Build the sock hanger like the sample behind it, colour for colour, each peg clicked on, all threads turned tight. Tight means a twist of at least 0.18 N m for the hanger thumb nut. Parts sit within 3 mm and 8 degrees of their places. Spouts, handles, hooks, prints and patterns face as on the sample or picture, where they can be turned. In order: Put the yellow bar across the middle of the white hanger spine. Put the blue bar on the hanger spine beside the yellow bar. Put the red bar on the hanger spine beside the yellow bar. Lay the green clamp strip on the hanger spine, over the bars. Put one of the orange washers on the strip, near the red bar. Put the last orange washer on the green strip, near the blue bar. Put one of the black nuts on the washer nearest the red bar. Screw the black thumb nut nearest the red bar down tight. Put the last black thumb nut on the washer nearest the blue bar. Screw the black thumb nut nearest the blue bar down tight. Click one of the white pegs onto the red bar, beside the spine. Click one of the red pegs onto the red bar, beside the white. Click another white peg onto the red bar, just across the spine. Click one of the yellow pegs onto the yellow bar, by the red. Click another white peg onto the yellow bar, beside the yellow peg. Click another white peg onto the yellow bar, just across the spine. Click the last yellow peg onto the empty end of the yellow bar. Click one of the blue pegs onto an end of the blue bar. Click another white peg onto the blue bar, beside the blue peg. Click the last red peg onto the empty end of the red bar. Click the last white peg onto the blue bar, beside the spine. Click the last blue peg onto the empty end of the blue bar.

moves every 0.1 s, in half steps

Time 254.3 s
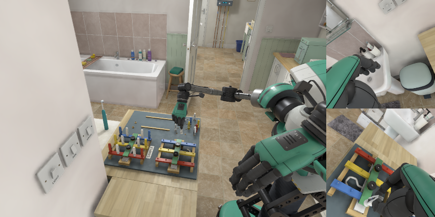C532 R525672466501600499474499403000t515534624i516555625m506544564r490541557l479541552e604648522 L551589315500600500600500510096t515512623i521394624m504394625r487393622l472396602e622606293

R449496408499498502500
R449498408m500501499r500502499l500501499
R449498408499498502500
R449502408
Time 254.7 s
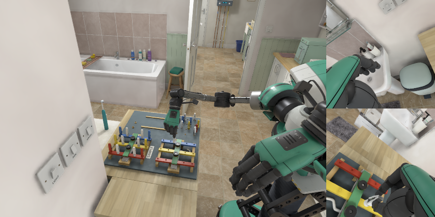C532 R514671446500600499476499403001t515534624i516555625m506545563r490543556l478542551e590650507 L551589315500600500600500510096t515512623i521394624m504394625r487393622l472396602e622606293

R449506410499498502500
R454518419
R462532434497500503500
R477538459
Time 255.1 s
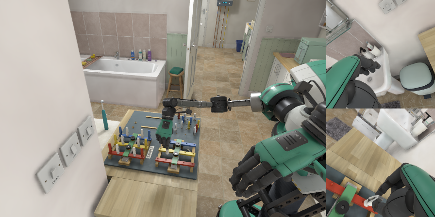C532 R506675431500600498477498403001t515534624i516555625m506545563r490543556l478542551e581649492 L551589315500600500600500510096t515512623i521394624m504394625r487393622l472396602e622606293

R489536482499500502500
R497524497
hold
hold
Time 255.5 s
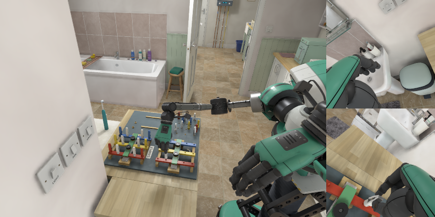C532 R505680429499600497477497403001t515534624i516555625m506545563r490543556l478542551e581651489 L551589315500600500600500510096t515512623i521394624m504394625r487393622l472396602e622606293

hold
R499502498502502499500
R499504496502504499500
R499506498
R500506500
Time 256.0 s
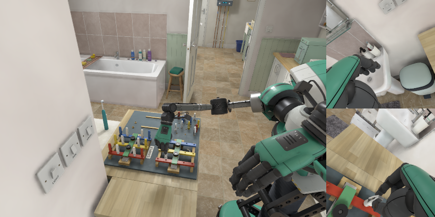C532 R504681428499600498475498403001t515534624i516555625m506545563r490543556l478542551e581651489 L551589315500600500600500510096t515512623i521394624m504394625r487393622l472396602e622606293

R500508500
R500510500
hold
R500502500
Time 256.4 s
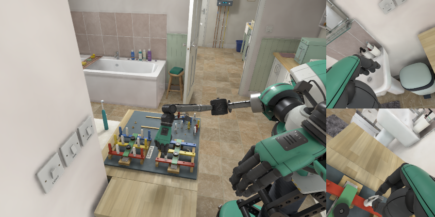C532 R504682428499600498475498403001t515534624i516555625m506545563r490543556l478542551e581651489 L551589315500600500600500510096t515512623i521394624m504394625r487393622l472396602e622606293

hold
hold
R501506502502500499500t503516494i503485494
R502512501t503517494i503484494
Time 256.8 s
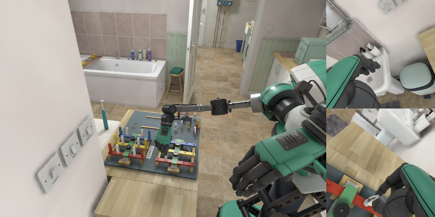C532 R504683428499600498475498403000t515534624i516555625m506545563r490543556l478542551e581652489 L551589315500600500600500510096t515512623i521394624m504394625r487393622l472396602e622606293

R502514501t503517494
R501518504i502483493
R499522504
R499526504
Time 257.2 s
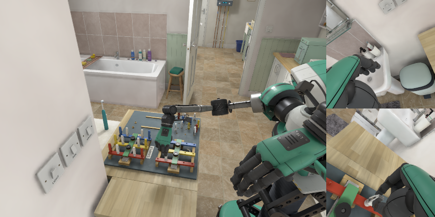C532 R505684428498600498475498403000t515535624i516555626m506545563r490543556l478542551e581652489 L552588315500600500600500510096t515512623i521394624m504394625r487393622l472396602e622606293

R500528506
R500532506
hold
hold
hold
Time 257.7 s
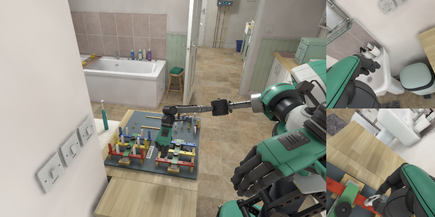C532 R504685428498600498475497403000t515535624i516555626m506545563r490543556l478542551e582653489 L552588315500600500600500510096t515512623i521394624m504394625r487393622l472396602e622606293

R501512502501500498500t501512496i502487495e502500508
R500500500502500499500t501504499i501495499e500496508
R500498500t500499500i500501500e501498504
R501494502500500500500e501496502
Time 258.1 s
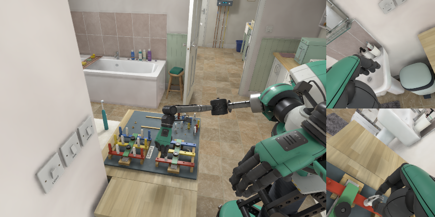C532 R504684428498600499475498403002t515534624i516556626m506545563r490543556l478542551e581652490 L551589315500600500600500510096t515512623i521394624m504394625r487393622l472396602e622606294

R503478503
R506456507500504500500t500499500i500501500
R516434521500510500500t500495500i499505499m500500501
R527422538500516500500t500494500i499509499m500500502r500499502l500499501
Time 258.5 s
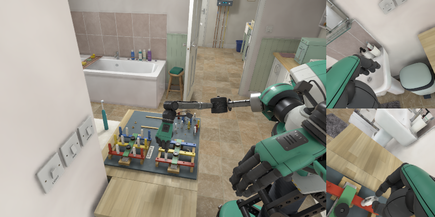C532 R505678429498600499473498404003t514533624i516557626m506545563r490543556l478542551e582650493 L551589315500600500600500510096t515512623i521394624m504394625r487393622l472396602e622606294

R542428557499524498500t500496501m500499507r500498506l501498505
R552444573499532498500i499504500m500499504r500498504l500499504
R559462584499538498500m500499507r500498506l500500504
R563476589499538498500t501500500m500500505r500499505l501499504
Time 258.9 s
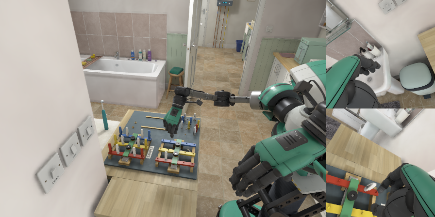C532 R516664445498600499451498413012t514528625i515566625m506543569r490541561l478540555e591648510 L551589315500600500600500510096t515512623i521394624m504394625r487393622l472396602e622606294

R565488590499538496500i500499500m500500505e584482590
R565496590499540496500l501499503
R566500592501540496500r500500501
R565502590501540498500m500500501r500500501
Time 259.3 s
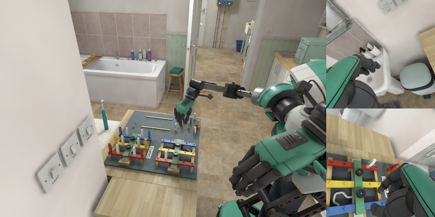C532 R530662465499600499428499431011t515528625i515566625m507543573r490540565l479539559e611643528 L551589315500600500600500510096t515512623i521394624m504394625r487393622l472396602e622606293

R563504589501540498500
R562508587501538498500
R559516584499536498500e617364521
R556524578499534498500e605376499
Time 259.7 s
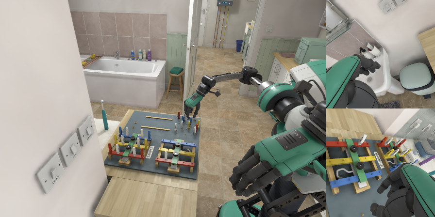C532 R543665483500600500411500454011t515528624i515565625m507543574r490540566l479539560e637619538 L551589315500600500600500510096t515512623i521394624m504394625r487393622l472396602e622606294

R550536574499532498500
R543550563501528498500
R534562549501520498500
R523568533501514498500
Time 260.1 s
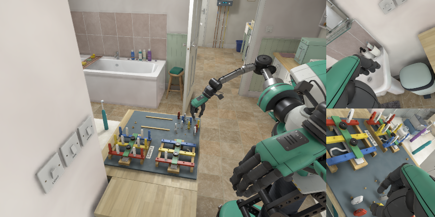C532 R552673495501600499404501472011t515528624i515565625m507543574r490540566l479539560e651604535 L552589315500600500600500510096t515512623i521394624m504394625r487393622l472396602e622606294

R513560519
R504544509500502500500
R501524502
hold
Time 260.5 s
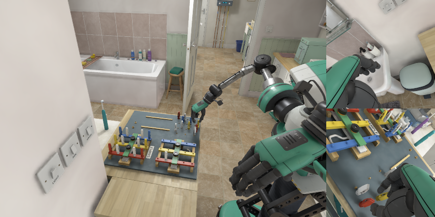C532 R555685499502600499403501476011t515528624i515565625m507543574r490540566l479539560e650604535 L551589315500600500600500510096t515512623i521394624m504394625r487393622l472396602e622606294

hold
hold
R501510502500502500500
R501522502
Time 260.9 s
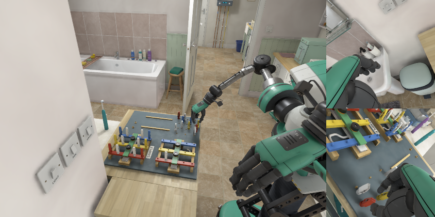C532 R555686499502600499403501477011t515528624i515565625m507543574r490540566l479539560e649604535 L551589315500600500600500510096t515512623i521394624m504394625r487393622l472396602e622606294

R501528502500502500500
R500528500t500503500i500498500
R500524500t500505500i501496500
R500518500t500505500
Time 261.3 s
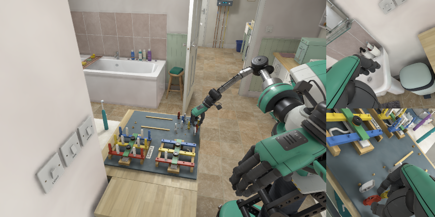C532 R555692499502600499403501477007t515532625i516563625m507543574r490540566l479539560e647606536 L551589315500600500600500510096t515512623i521394624m504394625r487393622l472396602e622606294

R500510500t500505500i501496500
R500504500t500505500i500496500
Rt500505500i500496500
Rt500505500i500496500
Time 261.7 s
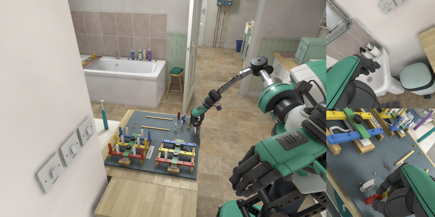C532 R555693499502600499403501477000t515536625i516560625m507543574r490540566l479539560e647607536 L551589315500600500600500510096t515512623i521394624m504394625r487393622l472396602e622606294

Rt500502499i500498499
Rt500507497i501494497m500500498r500500498l500500499
R500496500t501511496i502489496m500500497r500500497l500500497
R500478500t501512496m500500497l501500497
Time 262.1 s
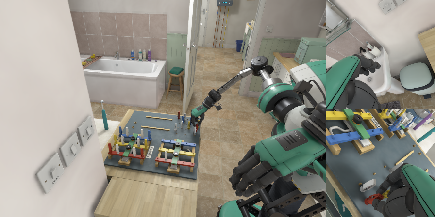C532 R555693499502600499403501477000t515537624i516559625m507543573r490540564l479539558e647606536 L551589315500600500600500510096t515512623i521394624m504394625r487393622l472396602e622606294

R502456499t501511496m500500497r500500497
R502428499m500500497r500500497l501501497
R497410495500498500500m500500497
R474420472501488502500m500500497r500500497l500500498
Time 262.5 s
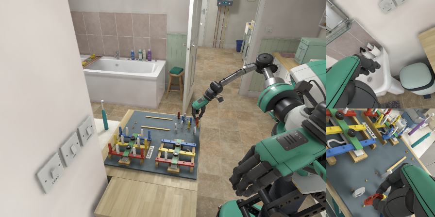C532 R554676498501600500403501476000t515538624i516558625m507544568r490540561l479540555e651602534 L552589315500600500600500510096t515512623i521394624m504394625r487393622l472396602e622606294

R450446445500474500500i501489496m500500497r500500497l500500498
R433476427498466501500
R425494418498462501500m500500497r500501498l500501498
R424500417501462502500
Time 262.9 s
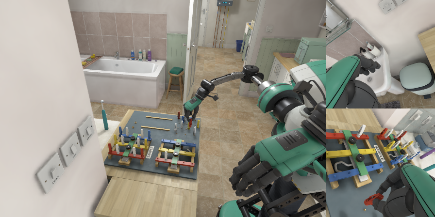C532 R539672482501600499412501452000t515538624i516558625m507544565r490540558l479540552e636620538 L551589315500600500600500510096t515512623i521394624m504394625r487393622l472396602e622606294

R425500418499462502500e383652465
R426500416499462502500m500501498r499501499l500501499e383616442
R427500412501462502500
R425500412501462502500
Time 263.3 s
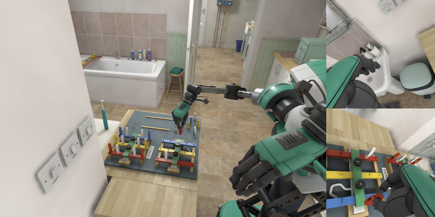C532 R523671464500600499429500429000t515538624i516558625m507545563r490541557l478541551e611646527 L551589315500600500600500510096t515512623i521394624m504394625r487393622l472396602e622606294

R425500412499462502500t502510497r500501499
R425500412499462502500
R426500414499462504500
R426498416499462504500
